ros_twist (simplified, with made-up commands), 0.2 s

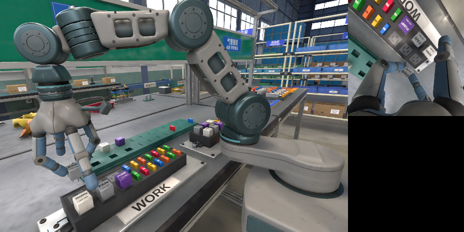R 481 397 112, 0 0 -100, 5 100 1, 24, tips 0 -22 157, 108 0 151, 0 22 157, -102 0 154. Base. Camera 69 504 326, 62 -73 -29, -77 -64 -4

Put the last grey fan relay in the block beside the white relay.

twist: {linear: {x: -0.104, y: 0.059, z: -0.034}, angular: {x: -0.04, y: -0.01, z: -0.03}}
gripper: {position: 0.010}
thumb: {thumb_x: 0.000, thumb_y: 0.000, thumb_z: 0.000}
index: {index_x: 0.006, index_y: 0.000, index_z: -0.002}
middle: {middle_x: 0.000, middle_y: 0.000, middle_z: 0.000}
ring: {ring_x: 0.013, ring_y: 0.000, ring_z: 0.006}
cmd_vel: {linear: {x: 0.000, y: 0.000}, angular: {z: 0.00}}
